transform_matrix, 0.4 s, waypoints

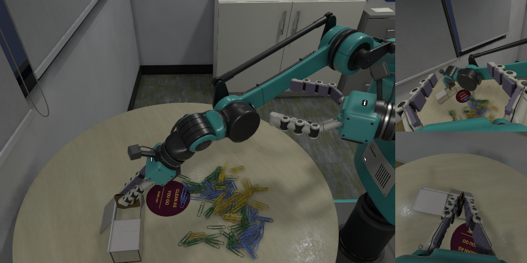R 868 196 102, 68 7 -73, 8 -100 -1, 17. L 533 196 380, 86 -50 -8, -50 -87 -1, 116. Camera 693 663 703, 0 -76 -65, -100 1 -1
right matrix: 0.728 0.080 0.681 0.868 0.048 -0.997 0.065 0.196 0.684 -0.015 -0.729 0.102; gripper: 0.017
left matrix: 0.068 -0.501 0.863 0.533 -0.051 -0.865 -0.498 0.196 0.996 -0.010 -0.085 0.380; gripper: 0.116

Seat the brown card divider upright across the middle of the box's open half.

right matrix: 0.732 0.080 0.676 0.868 0.057 -0.997 0.056 0.196 0.679 -0.003 -0.734 0.090; gripper: 0.014
left matrix: 0.068 -0.501 0.863 0.532 -0.051 -0.866 -0.498 0.196 0.996 -0.011 -0.084 0.380
